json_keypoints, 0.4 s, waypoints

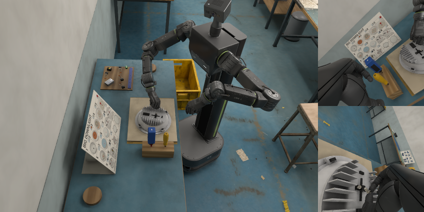R 480 31 95, 30 13 -94, -27 96 5, 0, tips 15 30 90, 15 48 92, 5 37 59, -8 35 53, -18 33 48. L 419 328 321, 0 0 -100, -91 42 0, 25, tips 13 -13 105, 13 -65 105, 5 -36 63, -8 -34 55, -18 -33 50. Base. Camera 1116 1035 1410, -38 -56 -74, -86 51 5
{"right": {"points": [444.2, 15.3, 208.4, 483.0, 21.5, 94.5, 477.7, 40.8, 95.6], "thumb": [14.8, 29.8, 89.9], "index": [15.4, 47.6, 91.8], "middle": [5.4, 36.6, 59.4], "ring": [-8.2, 34.6, 52.6], "little": [-17.9, 33.1, 47.9]}, "left": {"points": [420.0, 328.0, 441.1, 399.0, 337.4, 321.1, 440.0, 318.5, 321.0], "thumb": [12.8, -13.1, 104.6], "index": [12.8, -65.4, 105.4], "middle": [5.4, -36.2, 62.7], "ring": [-8.4, -34.3, 55.4], "little": [-17.6, -33.0, 49.9]}, "base": [0.0, 0.0, 0.000]}

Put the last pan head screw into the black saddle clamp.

{"right": {"points": [396.1, 7.4, 207.5, 430.1, -4.1, 92.6, 434.6, 15.3, 93.7], "thumb": [15.2, 31.4, 89.3], "index": [15.6, 46.0, 90.5], "middle": [5.3, 36.5, 60.1], "ring": [-8.2, 34.7, 52.5], "little": [-17.7, 33.1, 47.8]}, "left": {"points": [420.1, 328.2, 441.0, 398.9, 337.6, 321.1, 440.2, 318.6, 321.0], "thumb": [13.0, -13.1, 104.7], "middle": [4.6, -36.2, 62.3], "ring": [-8.5, -33.6, 55.0], "little": [-17.3, -32.9, 49.9]}, "base": [0.0, -0.1, 0.000]}
